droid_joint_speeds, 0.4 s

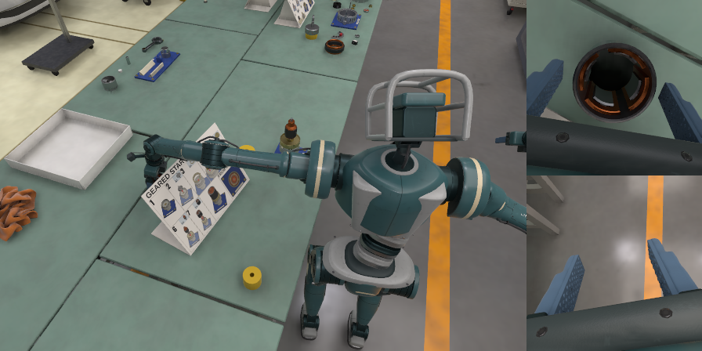R joints -15 63 46 116 -106 83 3, 419 -486 253, 68 6 -73, 8 -100 0, 66. L joints 40 100 -86 42 -55 56 31, 131 851 87, 0 23 -97, 100 6 2, 98. Torso joints 386. Base. Camera -698 253 1171, 65 12 -75, 18 -98 0

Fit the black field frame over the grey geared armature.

[0.00, 0.00, 0.00, 0.00, 0.00, 0.00, 0.00, 0.40, 0.00, -0.04, -0.04, -0.04, 0.04, -0.02, -0.02, 0.11, 0.000, 0.000, 0.000, 0.000]
